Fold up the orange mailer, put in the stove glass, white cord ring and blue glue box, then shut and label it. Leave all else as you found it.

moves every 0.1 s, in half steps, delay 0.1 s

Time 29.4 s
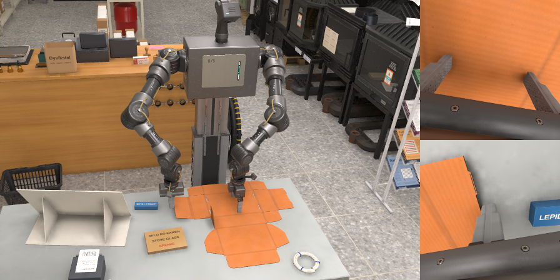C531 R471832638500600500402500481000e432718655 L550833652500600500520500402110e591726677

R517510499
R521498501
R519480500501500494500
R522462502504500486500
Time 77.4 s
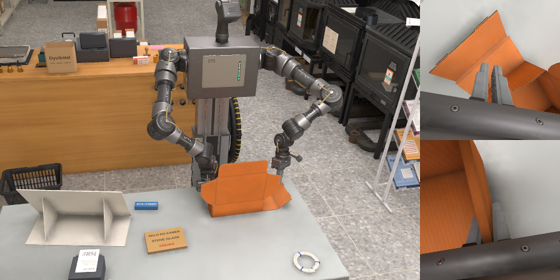C531 R516831644508593465403499477009e460729655 L605811665497595469427477436000e658706701

L579536494474586470500
L547562491476566486500e535548570
L503592490484538507500e509588562
L465586488488524532500e496590549
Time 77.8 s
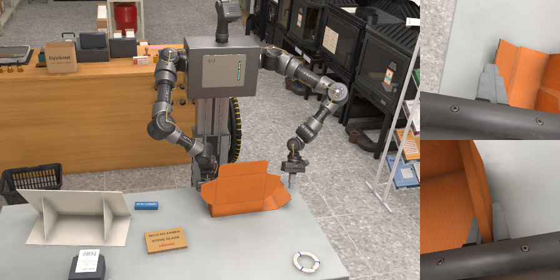C531 R516831644508593465403499477009e460729655 L617821664491589456403482485000e665715714

L442544484488524551500e496560537
L439504482486526555500
L429490485489526549525
L437494485493518535500
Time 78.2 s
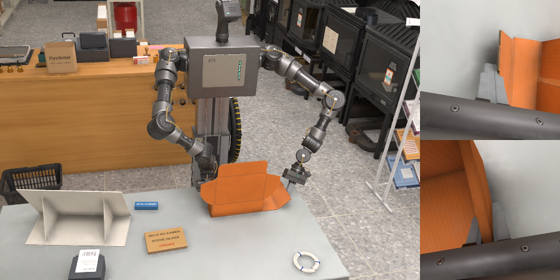C531 R516831644507593465403499478009e459729655 L611826662458577452412453502000e666723720

L458498481497510521540
L478490482497506512540
L483488485498504511540
L471486482498504511540
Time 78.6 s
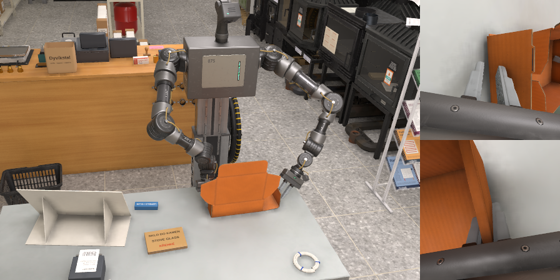C531 R516831644507593465403499477009e459729655 L603825659443569454420441510034e664725719

L459484480498506511525
L444480480499506509500
L436476482500502504493
L436468482501500503500
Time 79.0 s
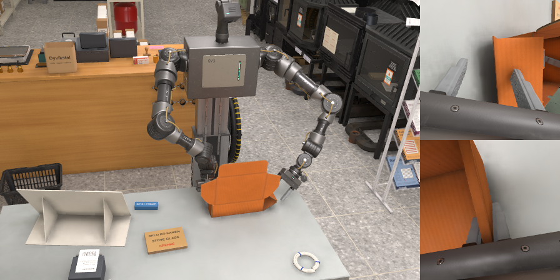C531 R516831644508593465403499477009e460729655 L595820657437564455424436514060e662725717

L445462486
L449472492e492488479
L444490499e483502478
L440508506e476516478
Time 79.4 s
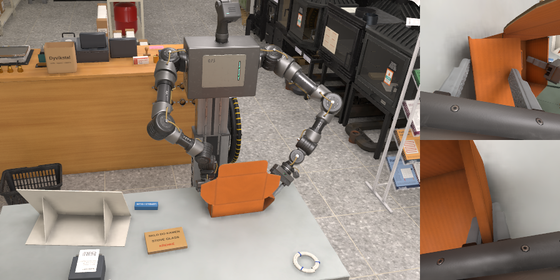C531 R516831644508593465403499477009e460729655 L584814655437564455425436513060e661724713

L439514508501500498495
L450524502507490476500
L468534495516476447486
L489538491519468430500
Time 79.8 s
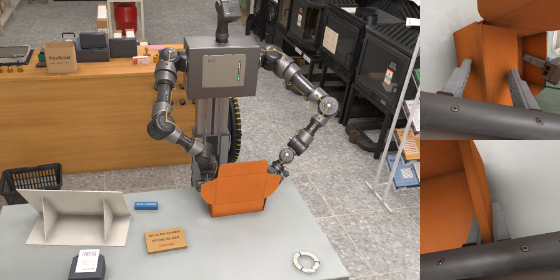C531 R516831644508593465403499477009e459729655 L574817656446571454418443508050e653726705

L495536490518470431500e391492397
L500536488516472439482e371502404
L510526487512476449500
L510522492509484466490
